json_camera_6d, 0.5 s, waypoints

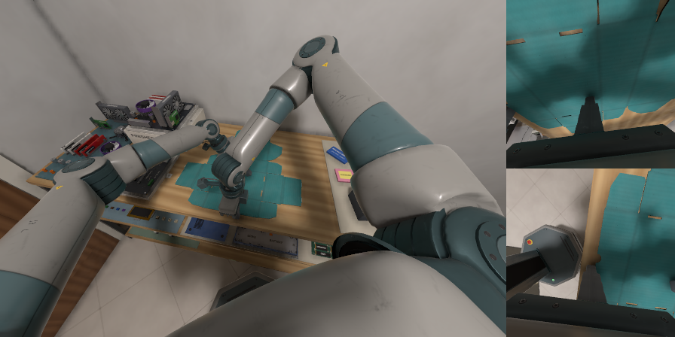R -62 173 626, -1 66 75, 20 -74 65, 0. L -22 20 748, 55 61 58, 20 -76 62, 0. Base. Head -24 50. Camera 607, 0 -64 -77
{"right": {"position": [-0.062, 0.173, 0.626], "rotation": [-0.980, -0.151, 0.126, 0.197, -0.737, 0.647], "gripper": 0.000}, "left": {"position": [-0.022, 0.020, 0.748], "rotation": [-0.813, 0.226, 0.537, 0.195, -0.763, 0.616], "gripper": 0.000}, "base": [0.000, 0.000, 0.000], "head": [-0.415, 0.877]}

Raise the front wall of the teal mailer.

{"right": {"position": [-0.060, 0.147, 0.614], "rotation": [-0.980, -0.153, 0.127, 0.199, -0.750, 0.630], "gripper": 0.000}, "left": {"position": [-0.022, 0.031, 0.757], "rotation": [-0.821, 0.222, 0.525, 0.197, -0.754, 0.627], "gripper": 0.000}, "base": [0.000, 0.000, 0.000], "head": [-0.415, 0.877]}
